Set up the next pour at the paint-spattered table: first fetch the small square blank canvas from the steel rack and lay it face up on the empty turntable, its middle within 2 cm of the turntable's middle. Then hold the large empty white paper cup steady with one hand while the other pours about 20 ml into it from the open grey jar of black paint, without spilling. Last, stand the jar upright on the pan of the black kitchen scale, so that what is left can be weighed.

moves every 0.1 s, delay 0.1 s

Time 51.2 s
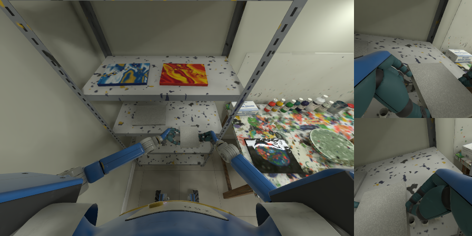C552 R542671349426561527541510591000t510547622i517552626m507545563e603620238 L507672349582557501502500400050t510497624i511407625m507457568e412616268 E500552

Lt505501501i504502501 B445484500
Lm500500502 B452486500
Lt505502500i503501501m500501503 B462489500
B473492500
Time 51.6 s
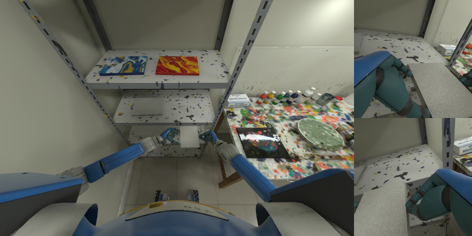C552 R541671350426561528541509591000t510547622i517552626m507545563e602621241 L506672350582557501502500400050t510497625i512407625m507456568e411616271 E500552

Lt505501500i503502501m500500502 B485496500
B496498500
B501496499
Lt505502500i503501500 B501491500
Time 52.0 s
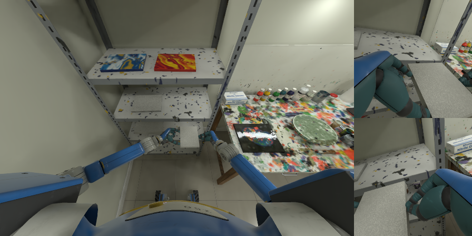C552 R541671350426561528541510591000t510547622i517552626m507545563e602621242 L506672349582557501502500400050t510497624i512407625m507456570e411616272 E500552

B501486500
Lm500500501 B501481500
Lt505502500 B501476500
Lm500500501 B500472500
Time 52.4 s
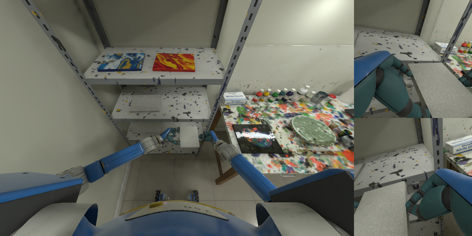C552 R543671349426561527541510591000t510547622i517552626m507545563e606620241 L508672349582557501501500400051t510497624i512406625m507456571e415616271 E500552

Li503500501m500500501 B500468500
B501464500
Lt505503501m500500501 B501460500
B501456500
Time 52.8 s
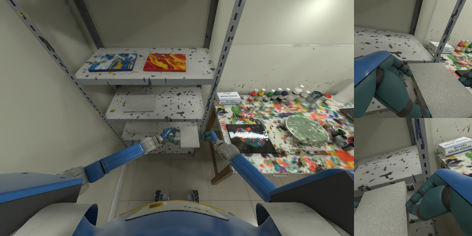C552 R542672349426561527541510591000t510547622i517552626m507545563e606620241 L507672349582557501501500400051t510497624i512406625m507456572e415616271 E500552

Lt505503500 B501451500
Lt505500500i503502500 B501447499
Lt505496501i503506501m500500499 B501445499
Lt505495501m500500497 B502442500
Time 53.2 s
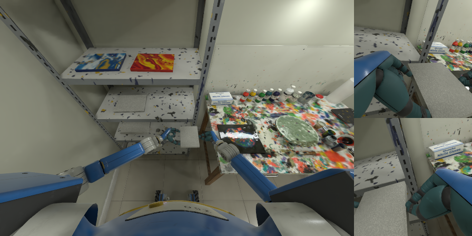C552 R542671349426561527541510591000t510547622i517552626m507545563e607620241 L508672349582557501501500400052t510498624i512406625m506456572e416616271 E500552

Lt505497501i503505501 B502438500
Lt505499500i503504501m500500497 B501436500
Li503503501 B501434500
B502432500
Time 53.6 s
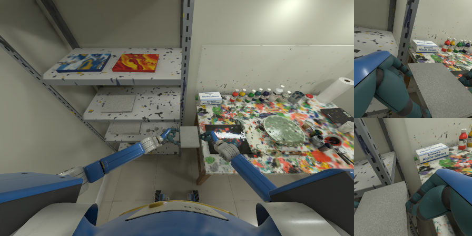C552 R542672349426561527541510591000t510547622i517552626m507545563e607620241 L507672349582557501501500400052t510498624i512406625m507456569e416616271 E500552

Lt505500501i503502501m500500501 B502429499
B502427499
Lt505501500m500500502 B502427500
Lm500500502 B502425500
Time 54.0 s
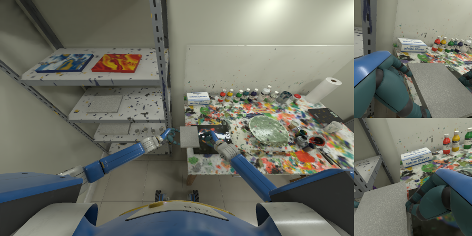C552 R542671349426561527541510591000t510547622i517552626m507545563e607620241 L507672349582557501501500400052t510498625i512406625m507456569e416616271 E500552

Lt505497501i503505501m500500501 B501425500
Lt505498501m500500498 B501425500
L507496497t505499501i503503501 B502424499
Lm500500499 B502425499
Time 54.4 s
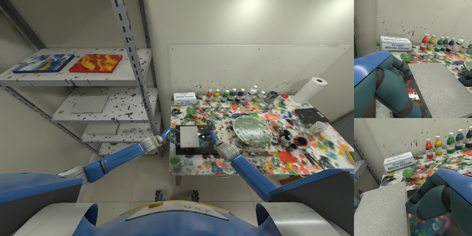C552 R542671349426561527541510591000t510547622i517552626m507545563e606620241 L507672349582557501501500400052t510498624i512406625m507456570e415616271 E500552

Li504504501 B502424500
Lt505497501i504505501 B502425500
Li504506501m500500498 B502427500
B502428500
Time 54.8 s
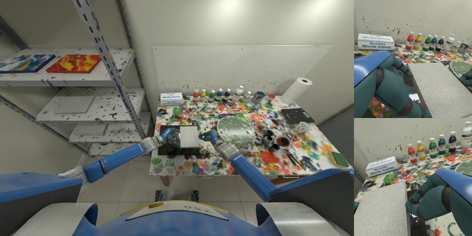C552 R541672349426561527541510591000t510547622i517552626m507545563e606620241 L507672349582557501502500400052t510498625i512406625m507456569e415616271 E500552

Lt505496500m500500497 B501430500
Lm500499498 B501432499
B501434499
Lt505497501i503505501 B502437500
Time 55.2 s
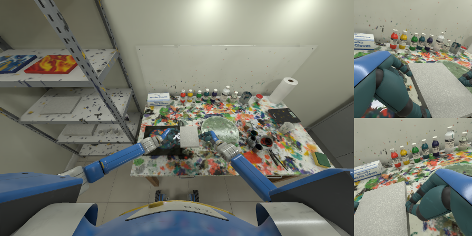C552 R541672349426561527541510591000t510547622i517552626m507545563e606620241 L507672349582557501502500400052t510498624i512406625m507456566e414616271 E500552

Lt505499501i503504501m500500501 B502440500
Lt505500501i503503501m500501502 B502442500
Lm500501503 B501445500
Lt505501500i503502501m500501503 B501448500
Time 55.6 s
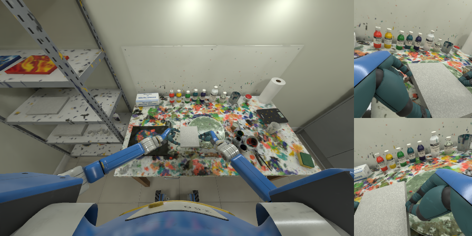C552 R541672349426561527541510591000t510547622i517552626m507545563e605620241 L506672349582557501502500400052t510498625i512406625m507456567e413616271 E500552

Lt505500500i503503501 B501453499
Lt505498500i503505501 B501457499
Li503504501m500499499 B501461500
Lt505499501i503503501 B501465500
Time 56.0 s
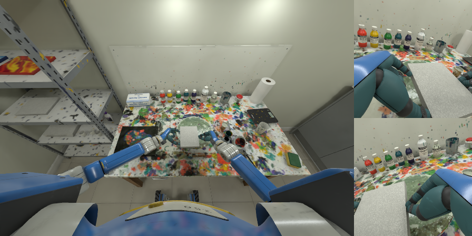C552 R541672349425561527541510591000t510547622i517552626m507545563e603620241 L506672349582558501502500400052t510498624i512406625m506457569e412616271 E500552

Lt505500501m500499500 B501469500
Li503502501m500500501 B501474500
Lt505501500m500501502 B500478500
Lt505498501i503505501 B500483500
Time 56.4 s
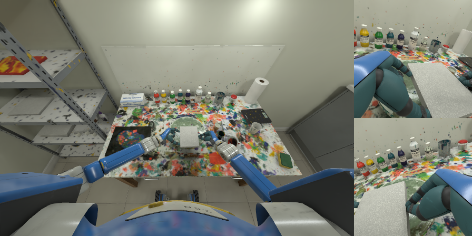C552 R541672349425561527541510591000t510547622i517552626m507545563e602621241 L506672349582557501502500400052t510498625i512406625m506456569e411616271 E500552

Lt505495501i504508501m500500499 B500487500
Lt505496501i504507501m500500497 B500492500
Lt505495500i504507501
Lm500500497
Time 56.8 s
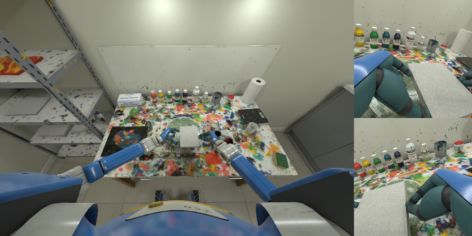C552 R541672349425561527541510591000t510547622i517552626m507545563e601621241 L506672349582558501502500400051t510498625i512406625m506456568e410616271 E500552

Lt505496500
Lt505498501i503505501m500499498
Lt505500501i503504501m500499500
Li503503501m500500502
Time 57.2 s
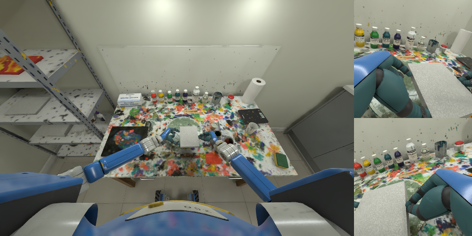C552 R542671349426561527541510591000t510547622i517552626m507545563e603620241 L507672349582557501502500400051t510497624i512406625m507456566e411616271 E500552

Lt505501500i503502501m500501503
Lm500501503
Lt505502500i503501500m500500503
Lm500500503
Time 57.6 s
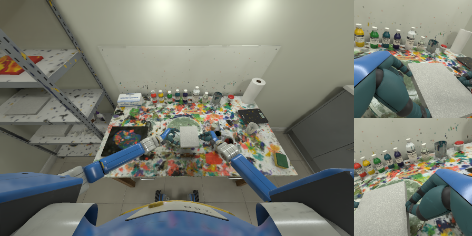C552 R541672349426561527541510591000t510547622i517552626m507545563e602620241 L507672349582557501502500400051t510497624i512406625m506457568e411616271 E500552

hold
R492499501 L507497500i503501501m500500502
R489503509 L506502507t505502500
R486509518 L505507516
R483514528 L503513526
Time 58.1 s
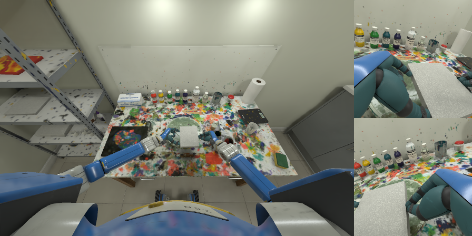C552 R541673352426561528541510590000t510547622i516552626m507545563e601621245 L506673351582557501502500400051t510497624i512406625m506457572e412615274 E500552

R481518533 L502516532m500500501
R480519535 L501517533
R480519533 L501516531
R482517528 L503515526
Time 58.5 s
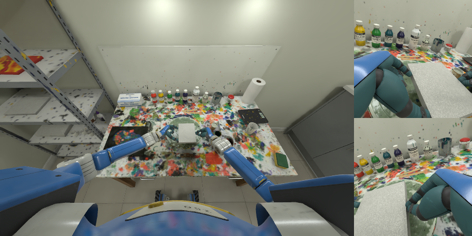C552 R537681363426561527541510590000t510547622i516552626m507545563e594623258 L503681363582557501502500400052t510498624i511406625m506457573e419611286 E500552

R483516522 L505514521
R484516517 L507514516
R484517514 L508515513
R485516511 L510514509
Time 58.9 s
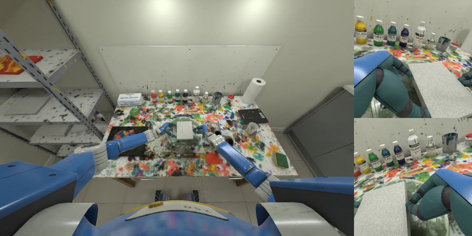C552 R535688372426561528542510590000t510547622i516552626m507545563e589622268 L501689372582557501502500400052t509498624i511406625m506457573e431609294 E500552

R486513508 L511511506
R487507505 L512504502
hold
L513498496
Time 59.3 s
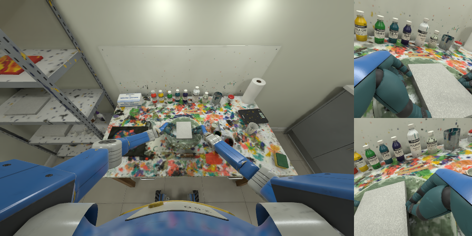C552 R534694375426561528542510590000t510547622i516552626m507545563e585621273 L500694375582557501502500400054t511500624i512406625m506457573e440610296 E500552

hold
hold
R488498500 L513500497
R488500500 L513502496
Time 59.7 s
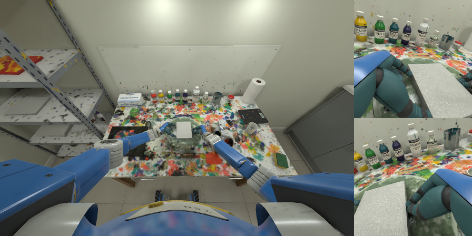C552 R534694375426561528542510590000t510547622i516552626m507545563e585621273 L500693375582557501502500400054t511501624i512406625m506457573e440610296 E500552

R500499500500500500500 L500499499500500500500
hold
hold
hold
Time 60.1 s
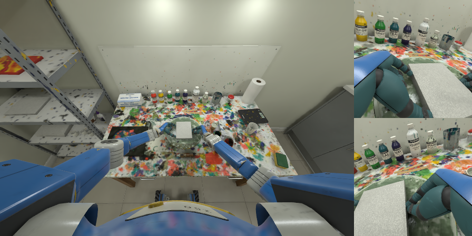C552 R534694375426561528542510590000t510546622i517551625m507545563e585621272 L499694375582557501502500400055t513501624i514406625m506457573e440610296 E500552

hold
hold
R499497499 L500496499
R507497499 L492496499
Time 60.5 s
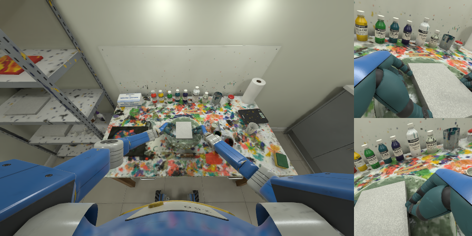C552 R534694375426561528542510590000t510546622i517551625m507545563e586621273 L499694375582558501502500400055t513501624i514406625m506457573e440610296 E500552

R517496499 L482495499
R525491499t507512495i503482492 L474491499
R527484498t507514494i503481491 L473484499t500501500i500499500m500500501
R523472494t507515494i503480491 L476472495t500501500
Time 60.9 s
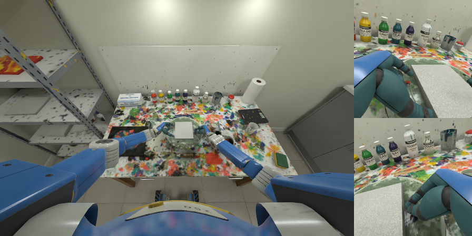C552 R541692375426561528542510590000t510545622i517550625m507545563e593618272 L492692375582557501502500400053t515500624i515407626m506457573e430608295 E500552

R517463488i503480491 L480463489500499500500
R513466481500503499500t507510496i502487494m500499502 L483467482499493501500
R512477476500507498500t506502500i500498499m500499507 L485477478499487502500
R514487470500509497500t506485502i498517501 L484486473498483503500
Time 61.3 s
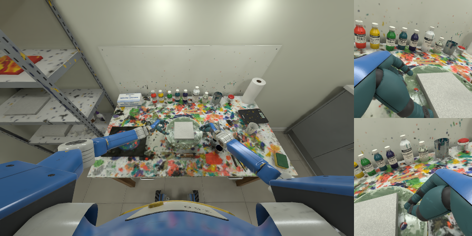C552 R548681370427562529544510589000t509543622i517547624m507544564e600619259 L485681371581559506508499400055t515501624i515406626m506457574e410607284 E500552

R516490467500509496500t506493502i499511502m500500506 L481489471498482503500
R517492464499509496500t504485501i498518501m500500506 L479491470498481503500
R517493464499510496500t501495500i499505500m500499504e488508453 L478492470499480503500
R518494464500510496500t500486500i499514500m500500502e486505453 L477493470499480504500
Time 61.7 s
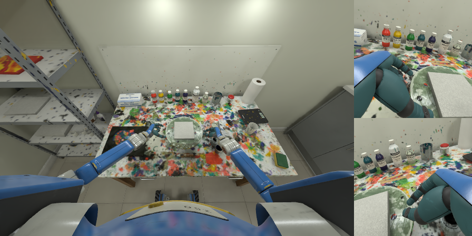C552 R555677358435566537556508583007t515532624i516563626m507544573e596624240 L477677361575562523532497405055t515501624i515406626m506457574e411621255 E500552

R518494464500510496500t500497500i499502500 L478493469498480504500
R518494463500509497500t500487500i499513500 L479493469498481504500
R518493463499509497500t501498500i500502500 L479493469498481503500
R517493463499509496500t500487500i500513500 L479493469499480504500e539506449
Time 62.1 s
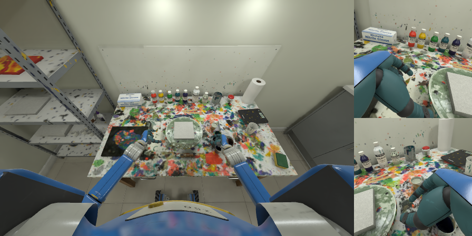C552 R563675344444569545566505575022t515521624i515573626m507544574e590624222 L468675350562567540556497417055t515501624i515406626m506457574e424627231 E500552

R517493463499510496500t500498500i500501500 L480493469498480504500e541503453
R516494464500510497500t500487500i500512499 L480493470498481504500e534499461
R516494466500509497500t500498500i500501499 L481494472498482503500e523496468
R513494471500507497500t500487500i500512499 L483494476499485503500e512494476
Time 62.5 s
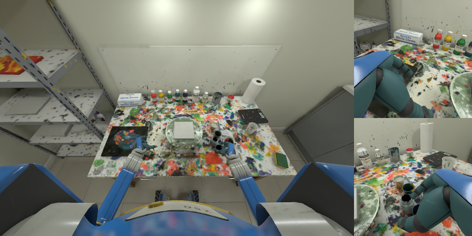C552 R570673331453572551576503565035t515512625i515582626m507544574e581622207 L459673338546572552576498435055t515501624i515406626m506457574e436627215 E500552

R511495475500506497500t500496500i500504500 L486495480499487502500e507495482
R508496481500505498500t500485500i500515500 L490496485499490502500e504496487
R506497486499504498500t501488500i501512500 L493497489499492501500e502497491
R503498493 L496498493500496501500e501498495
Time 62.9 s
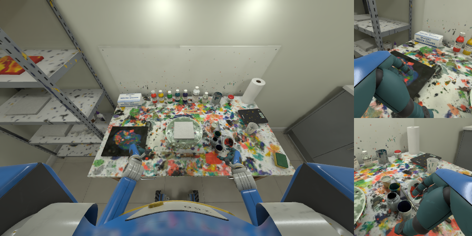C552 R575671322460574555581500559053t514501625i515594626m507544574e576619199 L453671331535574558586500448055t515501624i515406626m506457574e438625210 E500552

R501499497i500503500
hold
R500499500
hold
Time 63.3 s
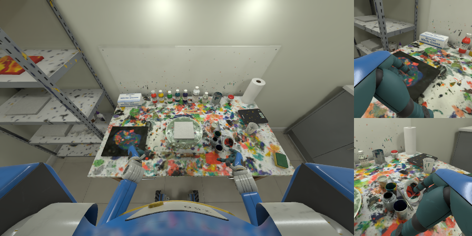C552 R575671320461574555581500558062t515494625i515600626m507544574e576619198 L452671330533574559587501450055t515501624i515406626m506457574e438625209 E500552

hold
hold
R499499501 L500500501
hold
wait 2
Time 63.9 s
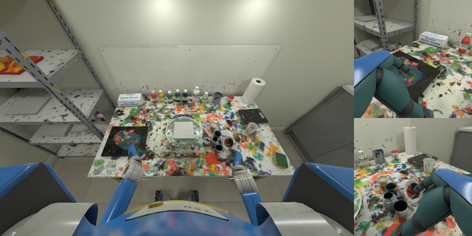C552 R575671321461574554581500558062t515494625i515599626m507544574e576619199 L452671330533574559587501450055t515501624i515406626m506457574e438625209 E500552

hold
Lm500500501
Lt500502500i502497500m499499510
Lt500506500i504493499m498490530
Lt500509499i505493499m498462546
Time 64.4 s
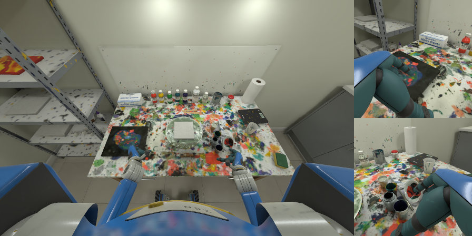C552 R575671321461574554581500558062t515494625i515599626m507544574e575619199 L452671330533574559587501450059t515503624i517403625m506456587e438625209 E500552

Lt500509499i504492499m498447540
Lm500453519
Lm500474504
Li501499500m500486499
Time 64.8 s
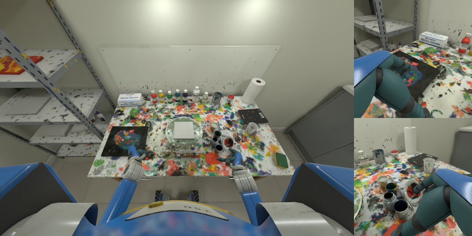C552 R575671321461574554581500558062t515494625i515599626m507544574e575619199 L452671330533574559587501450096t515512623i521395624m504402626e438625209 E500552

hold
hold
Ri501501500m499500503 Lm500498500
Rt500498499i503503499m499501517
Rt500495499i505505499m498519539
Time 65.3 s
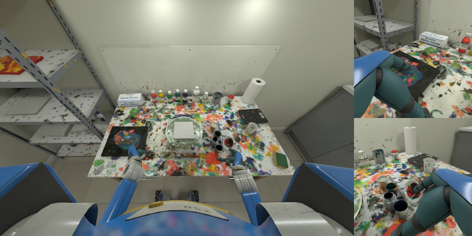C552 R575671321461574554581500558062t515494625i515600626m506543576e575619199 L452671330533574559587501450096t515512623i521395624m504394625e438625209 E500552

Rt500494499i505506499m498552546
Rt500495499m499555533
Rm500543511
Rm500520500
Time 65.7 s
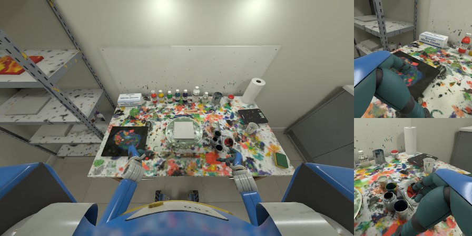C552 R575671321461574554581500558095t515488623i521604625m504593626e575619199 L452671330533574559587501450096t515512623i521395624m504393625e438625209 E500552

hold
hold
B501497499
B502491497
